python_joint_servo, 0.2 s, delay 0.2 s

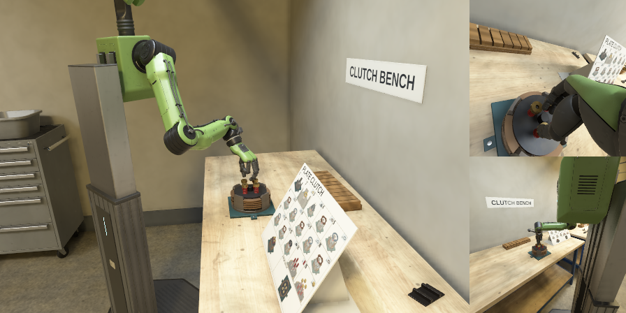R joints -23 37 119 -98 103, 286 -399 131, 1 5 -100, 3 -100 -5, 27, tips 15 26 124, 24 67 125, 6 69 125, -10 40 66. Torso joints 931. Base. Camera -658 -1280 646, 67 67 -32, 70 -71 -5
arm.servo_j([-0.408, 0.640, 2.078, -1.718, 1.794])
arm.gripper.move(0.027)
arm.move_thumb(0.015, 0.026, 0.124)
arm.move_index(0.024, 0.067, 0.125)
arm.move_middle(0.006, 0.069, 0.125)
arm.move_ring(-0.010, 0.040, 0.066)
torso.move(0.931)
base.move(0.000, 0.000, 0.000)

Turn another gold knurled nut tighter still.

arm.servo_j([-0.442, 0.695, 2.066, -1.564, 1.664])
arm.move_thumb(0.014, 0.025, 0.124)
arm.move_index(0.024, 0.068, 0.125)
arm.move_middle(0.006, 0.068, 0.125)
